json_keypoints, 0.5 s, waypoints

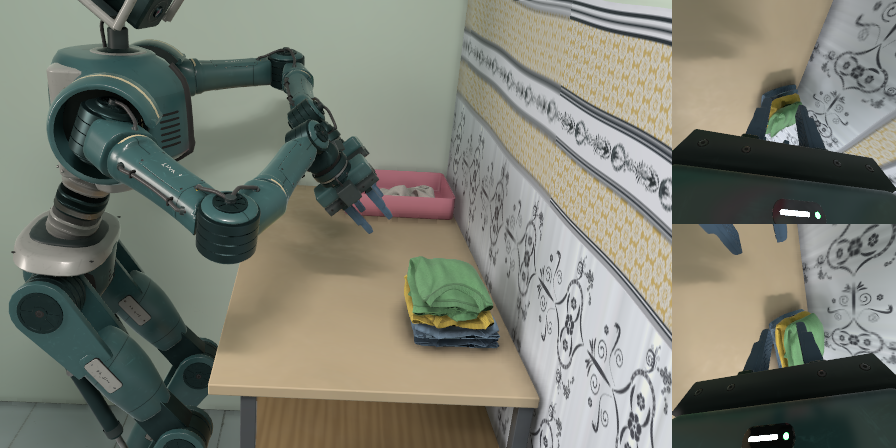R 521 -139 166, 66 14 -73, 74 -1 67, 35. L 518 -30 166, 64 -32 -70, 74 -1 67, 35. Base. Camera 341 -1385 646, 8 93 -37, 100 -6 6
{"right": {"points": [441.3, -155.2, 254.3, 500.7, -138.6, 147.8, 541.5, -139.0, 184.7]}, "left": {"points": [442.1, 8.2, 251.0, 538.5, -30.4, 184.9, 498.1, -29.6, 148.1]}, "base": [0.0, 0.0, 0.000]}

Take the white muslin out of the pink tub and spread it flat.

{"right": {"points": [441.3, -155.1, 254.4, 500.7, -138.5, 147.8, 541.4, -138.8, 184.7]}, "left": {"points": [521.3, 144.4, 299.2, 587.4, 103.4, 204.2, 549.6, 129.8, 180.6]}}
